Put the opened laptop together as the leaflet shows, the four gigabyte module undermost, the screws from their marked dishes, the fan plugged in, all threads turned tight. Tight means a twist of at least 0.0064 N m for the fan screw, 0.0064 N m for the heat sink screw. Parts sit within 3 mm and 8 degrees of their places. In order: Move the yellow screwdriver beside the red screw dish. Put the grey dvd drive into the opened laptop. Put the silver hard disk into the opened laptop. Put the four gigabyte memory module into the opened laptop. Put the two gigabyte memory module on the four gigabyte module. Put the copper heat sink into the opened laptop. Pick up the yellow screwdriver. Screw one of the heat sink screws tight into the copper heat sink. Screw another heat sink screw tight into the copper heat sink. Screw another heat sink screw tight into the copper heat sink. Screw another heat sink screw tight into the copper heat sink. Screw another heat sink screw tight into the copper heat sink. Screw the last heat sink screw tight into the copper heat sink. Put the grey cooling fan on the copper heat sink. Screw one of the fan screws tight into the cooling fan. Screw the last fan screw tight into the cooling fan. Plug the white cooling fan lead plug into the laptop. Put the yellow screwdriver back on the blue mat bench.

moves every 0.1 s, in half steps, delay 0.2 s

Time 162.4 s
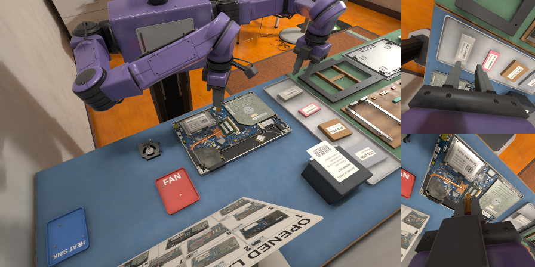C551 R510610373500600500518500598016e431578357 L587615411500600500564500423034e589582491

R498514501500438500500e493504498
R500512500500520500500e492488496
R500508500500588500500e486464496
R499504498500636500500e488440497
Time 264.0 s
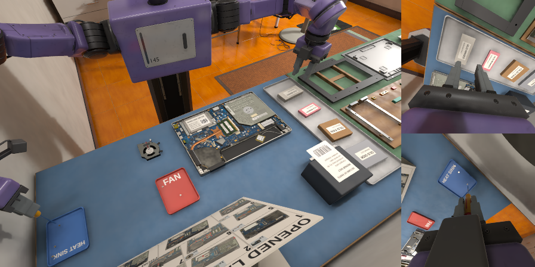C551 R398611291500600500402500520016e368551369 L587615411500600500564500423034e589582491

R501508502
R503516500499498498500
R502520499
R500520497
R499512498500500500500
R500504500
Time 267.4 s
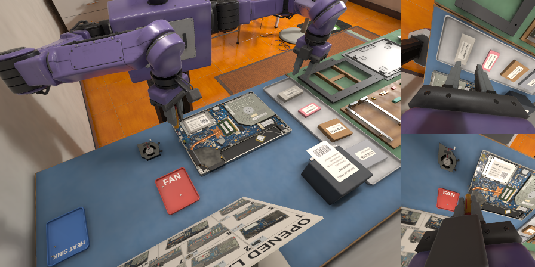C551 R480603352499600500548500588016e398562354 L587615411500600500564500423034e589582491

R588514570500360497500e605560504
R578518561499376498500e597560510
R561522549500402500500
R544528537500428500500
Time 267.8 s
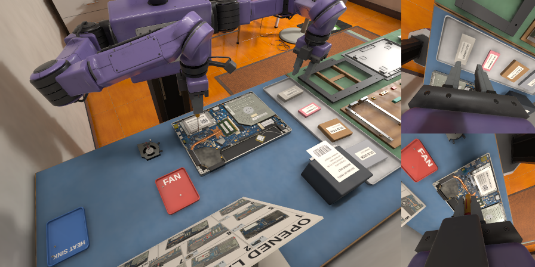C551 R495605363500600500471500596016e415571353 L587615411500600500564500423034e589583491

R527530522502456499500
R514528512502476499500
R505520503
R501512502
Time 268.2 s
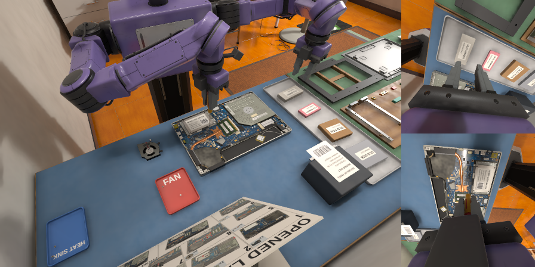C551 R504608370500600500431500573016e425578355 L587615411500600500564500423034e589583491

hold
hold
hold
hold
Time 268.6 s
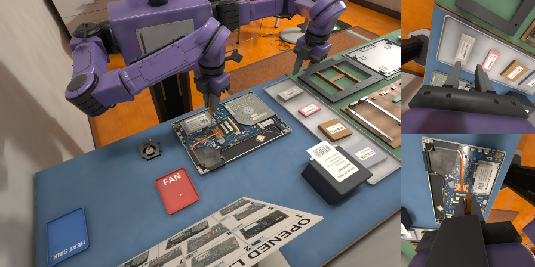C551 R505611370500600500428500570016e426581355 L587615411500600500564500423034e589583491

R500502500
R500504500
R500506500
hold
R499504498
hold
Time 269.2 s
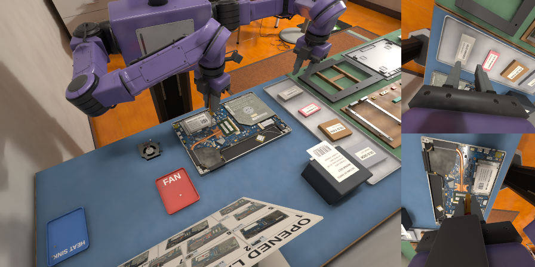C551 R505611370500600500428500570016e426582355 L587615411500600500564500423034e589583491

hold
R500500500
hold
hold
R500502500
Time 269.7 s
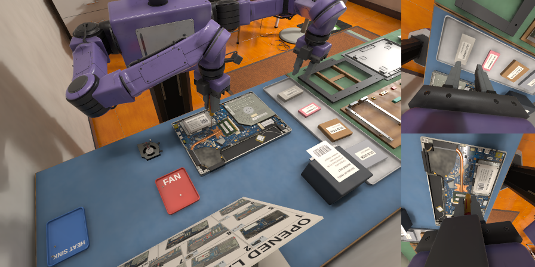C551 R505612370500600500428500570016e426582355 L587615411500600500564500423034e589583491

R500504500499508498500
R500504500497550500500
R500504500498598501500e488460497
R500504497500638500500
R500504497500660500500e486432501
R499502496500668500500
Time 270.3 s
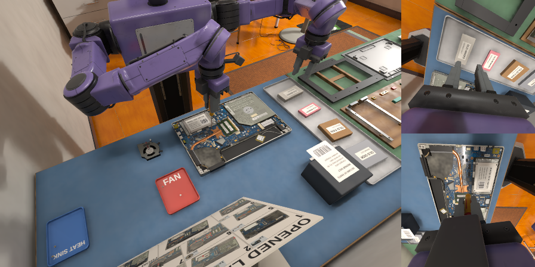C551 R505612370500600500443500582016e425580355 L587615411500600500564500423034e589583491

R499502496500670500500e485430507
R498502497500670500500
R498502497500670500500e488426514
R498502497500672500500e491428517
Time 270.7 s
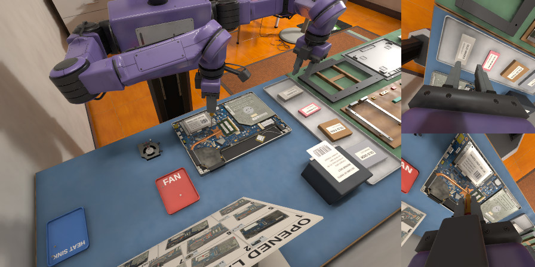C551 R505612370500600500523500597016e423569355 L587615411500600500564500423034e589583491

R496502498500672500500
R497504500498670501500e495428527
R497502500498670501500
R497502500498670501500e503428536
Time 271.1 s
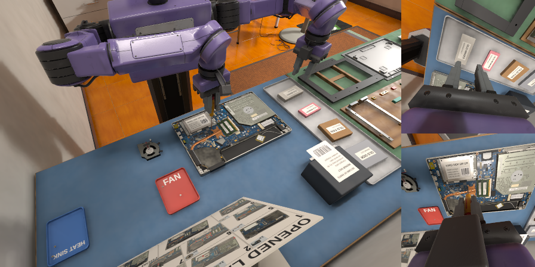C551 R504612370500600500591500542016e421558358 L587615411500600500564500423034e589582491

R497504500500670500500
R497504500500670500500
R498504501500670500500e510430548
R498504501500670500500
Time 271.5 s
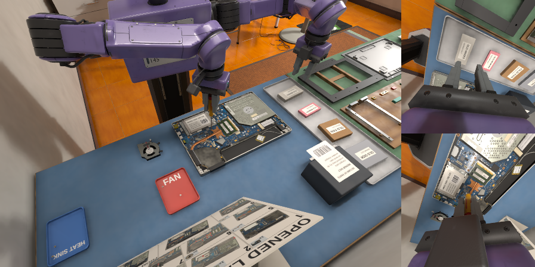C551 R504612370500600500589500455016e421546363 L587615411500600500564500423034e589582491

R500504503501670502500
R500504503501670502500e522436564
R500504503500670500500
R500504503498670501500e529446572
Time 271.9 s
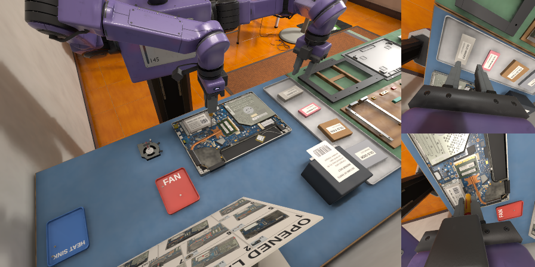C551 R504612370501600500520500402016e423535371 L587615411500600500564500423034e589582491

R501504502498670501500
R501504502501670502500
R503502500500670500500e539462582
R503504500500670500500e537472573
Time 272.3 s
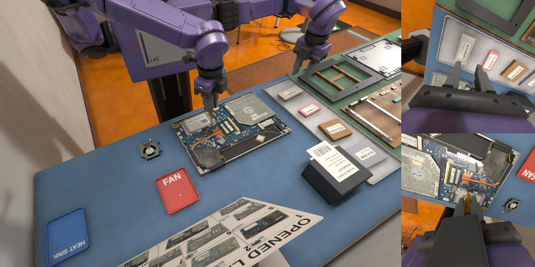C551 R504612370501600500436500423016e426526381 L587615411500600500564500423034e589582491

R503504500498670501500e527482550
R502502499498668501500e518492529
R502502499500668500500e511496517
R502502499500668500500e514494524
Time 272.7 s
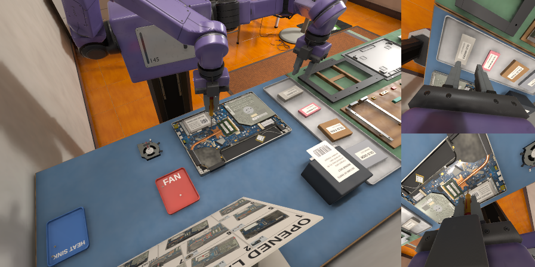C551 R504612370500600500400500503016e432521392 L587615411500600500564500423034e589582491

R502504499500662500500
R502504499498620501500
R500502500498572501500
hold
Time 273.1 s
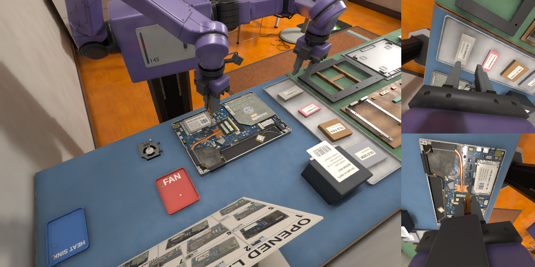C551 R504612370500600501439500579016e434520396 L587615411500600500564500423034e589582491

hold
hold
hold
R498494501498448501500e483504475
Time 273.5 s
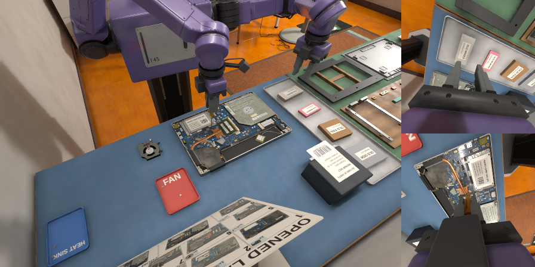C551 R505612370500600500467500594016e436519400 L587615411500600500564500423034e589582491

R500486503498398501500
R498484501500354500500
R498488501502338499500e457522419
R497494500502334499500e458532414
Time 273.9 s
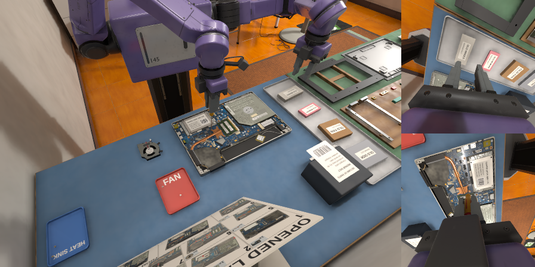C551 R505612370500600500450500587016e434520398 L587615411500600500564500423034e589582491

R497498500500332500500
R497500500500332500500e464546419
R497500500500332500500
R497500500500332500500e472558423
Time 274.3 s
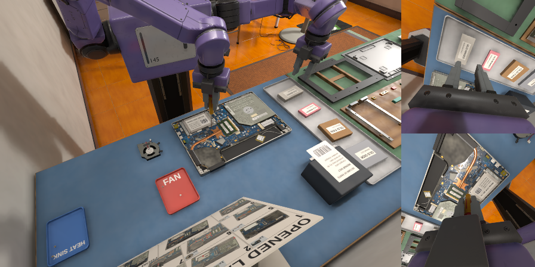C551 R504610370500600500402500518016e428524386 L587615411500600500564500423034e589582491

R497500500500332500500
R498500497500332500500e480566432
R498500497500332500500
R499500496500332500500e485572443
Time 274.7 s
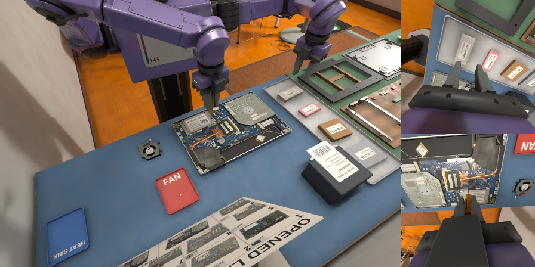C551 R504610370500600500424500435016e423532374 L587615411500600500564500423034e589582491

R500500497500330500500
R500500497500330500500e496576452
R500500497500330500500
R502500499500332500500e502578463
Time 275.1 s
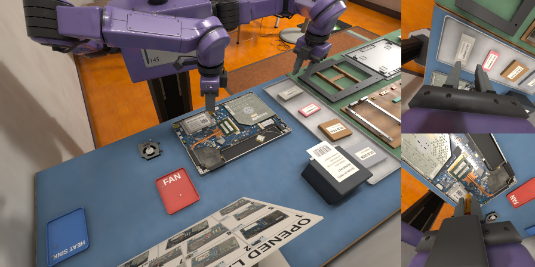C551 R504610370500600500503500400016e421542365 L587615411500600500564500423034e589582491

R502500499500332500500
R502500499500332500500e506580472
R502500499500330500500
R502500499500330500500e512580480
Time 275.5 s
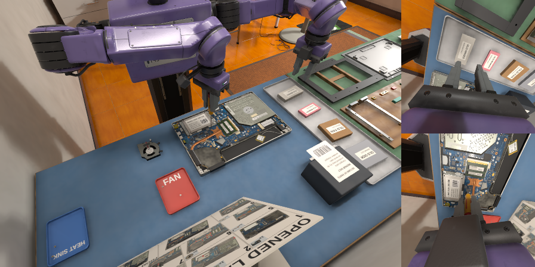C551 R504610370500600500580500440016e421554359 L587615411500600500564500423034e589582491

R502500499500330500500
R503500500500332500500e517576489
R503500500500332500500
R501500502500332500500e518578496
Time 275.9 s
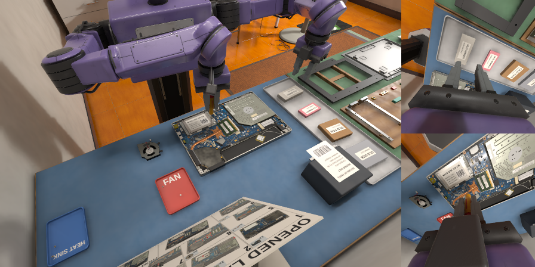C551 R504610370499600500597500526016e422565356 L587615411500600500564500423034e589582491

R501502502500330500500
R501504502500330500500
R501508502500338500500e512544503
R501512502500380500500e507526502
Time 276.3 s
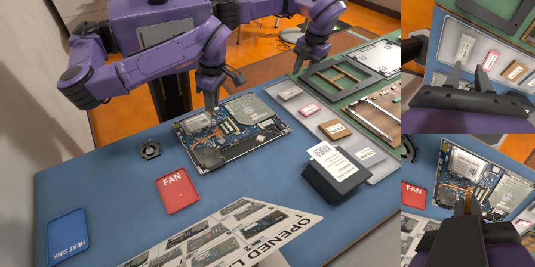C551 R504610370500600500540500592016e425577355 L587615411500600500564500423034e589582491

R500514503500438500500e497512500
R498512501500516500500
R499508498500582500500
R499504498500628500500e485442497
